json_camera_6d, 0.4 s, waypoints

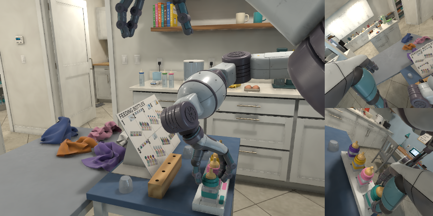R 159 226 821, 2 97 25, 96 -9 27, 61, tips 22 17 153, 29 99 154, 6 99 154. L -13 -183 574, 2 97 25, 96 5 -28, 119, tips 22 14 152, 30 -130 154, 6 -130 154. Base. Camera 535, -2 -97 -25
{"right": {"position": [0.159, 0.226, 0.821], "rotation": [-0.285, -0.234, 0.930, 0.958, -0.094, 0.271], "gripper": 0.061, "thumb": [0.022, 0.017, 0.153], "index": [0.029, 0.099, 0.154], "middle": [0.006, 0.099, 0.154]}, "left": {"position": [-0.013, -0.183, 0.574], "rotation": [0.289, -0.246, 0.925, 0.957, 0.054, -0.284], "gripper": 0.119, "thumb": [0.022, 0.014, 0.152], "index": [0.030, -0.130, 0.154], "middle": [0.006, -0.130, 0.154]}, "base": [0.000, 0.000, 0.000]}

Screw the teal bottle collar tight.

{"right": {"position": [0.158, 0.227, 0.822], "rotation": [-0.285, -0.233, 0.930, 0.958, -0.094, 0.270], "gripper": 0.047, "thumb": [0.022, 0.025, 0.153], "index": [0.029, 0.090, 0.154], "middle": [0.006, 0.092, 0.154]}, "left": {"position": [-0.013, -0.183, 0.574], "rotation": [0.289, -0.246, 0.925, 0.957, 0.054, -0.284], "gripper": 0.119, "thumb": [0.022, 0.014, 0.152], "index": [0.030, -0.130, 0.154], "middle": [0.006, -0.130, 0.154]}, "base": [0.000, 0.000, 0.000]}
